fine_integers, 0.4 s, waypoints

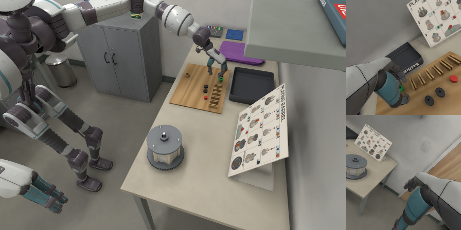R 515 -496 339, 0 0 -100, 100 0 0, 119, tips 21 -14 152, 30 130 154, 6 130 155. L 881 502 96, -1 0 -100, -100 1 1, 34, tips 21 -31 153, 33 -85 155, 9 -85 154. Base. Camera 915 -585 844, -20 65 -73, 96 27 -2
51508,-49575,33856,-22203,-22215,2,11900,2127,-1356,15191,2995,12960,15360,573,13029,15450,88129,50223,9599,22012,-22324,-170,3364,2096,-3123,15345,3326,-8533,15494,900,-8521,15434,0,0,0

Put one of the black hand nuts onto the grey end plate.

51526,-49607,33963,-22206,-22218,2,11900,2125,-1353,15192,2996,12954,15362,572,13023,15453,90518,59317,7471,22273,-22191,-177,3355,2094,-3120,15362,3324,-8541,15497,899,-8541,15441,6,-8,0
